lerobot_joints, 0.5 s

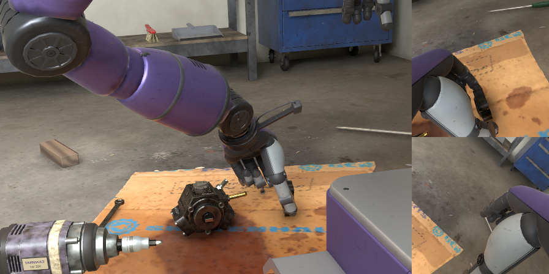R joints 65 20 -45 105 17 -94 47, 878 -142 458, 0 0 -100, 100 0 0, 168, tips 26 -19 216, 37 182 218, 7 183 219, -22 184 213, -49 181 180. L joints 59 31 -79 78 21 -25 69, 776 105 50, -8 -37 -93, -98 19 1, 52, tips 26 -28 218, 26 -135 220, 11 -76 130, -17 -70 116, -37 -69 104. Torso joints 73. Camera -415 474 598, 95 -14 -30, -16 -98 -6
{"right_j1.pos": 65.0, "right_j2.pos": 19.6, "right_j3.pos": -44.6, "right_j4.pos": 104.9, "right_j5.pos": 17.4, "right_j6.pos": -94.2, "right_j7.pos": 46.8, "right_grip.pos": 100, "right_thumb_x.pos": 26.1, "right_thumb_y.pos": -18.6, "right_thumb_z.pos": 216.2, "right_index_x.pos": 36.9, "right_index_y.pos": 182.4, "right_index_z.pos": 218.3, "right_middle_x.pos": 6.9, "right_middle_y.pos": 183.2, "right_middle_z.pos": 219.3, "right_ring_x.pos": -21.9, "right_ring_y.pos": 183.9, "right_ring_z.pos": 212.8, "right_little_x.pos": -49.1, "right_little_y.pos": 180.8, "right_little_z.pos": 180.0, "left_j1.pos": 58.6, "left_j2.pos": 30.5, "left_j3.pos": -79.0, "left_j4.pos": 78.2, "left_j5.pos": 21.1, "left_j6.pos": -25.5, "left_j7.pos": 68.9, "left_grip.pos": 31, "left_thumb_x.pos": 26.1, "left_thumb_y.pos": -27.7, "left_thumb_z.pos": 218.1, "left_index_x.pos": 26.4, "left_index_y.pos": -135.2, "left_index_z.pos": 219.7, "left_middle_x.pos": 11.1, "left_middle_y.pos": -75.9, "left_middle_z.pos": 130.2, "left_ring_x.pos": -17.2, "left_ring_y.pos": -70.1, "left_ring_z.pos": 115.9, "left_little_x.pos": -37.1, "left_little_y.pos": -68.7, "left_little_z.pos": 104.0, "t1.pos": 73.2}

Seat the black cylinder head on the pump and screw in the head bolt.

{"right_j1.pos": 65.1, "right_j2.pos": 19.6, "right_j3.pos": -44.6, "right_j4.pos": 104.9, "right_j5.pos": 17.4, "right_j6.pos": -94.2, "right_j7.pos": 46.8, "right_grip.pos": 100, "right_thumb_x.pos": 26.1, "right_thumb_y.pos": -18.5, "right_thumb_z.pos": 216.2, "right_index_x.pos": 36.9, "right_index_y.pos": 182.3, "right_index_z.pos": 218.3, "right_middle_x.pos": 6.9, "right_middle_y.pos": 183.1, "right_middle_z.pos": 219.3, "right_ring_x.pos": -21.9, "right_ring_y.pos": 183.8, "right_ring_z.pos": 212.8, "right_little_x.pos": -49.1, "right_little_y.pos": 180.7, "right_little_z.pos": 180.0, "left_j1.pos": 65.2, "left_j2.pos": 32.0, "left_j3.pos": -93.2, "left_j4.pos": 68.6, "left_j5.pos": 42.1, "left_j6.pos": 1.2, "left_j7.pos": 68.2, "left_grip.pos": 31, "left_thumb_x.pos": 26.3, "left_thumb_y.pos": -27.3, "left_thumb_z.pos": 218.1, "left_index_x.pos": 26.5, "left_index_y.pos": -135.7, "left_index_z.pos": 219.7, "left_middle_x.pos": 11.1, "left_middle_y.pos": -75.9, "left_middle_z.pos": 129.9, "left_ring_x.pos": -17.3, "left_ring_y.pos": -70.7, "left_ring_z.pos": 115.3, "left_little_x.pos": -36.6, "left_little_y.pos": -68.7, "left_little_z.pos": 104.0, "t1.pos": 73.1}
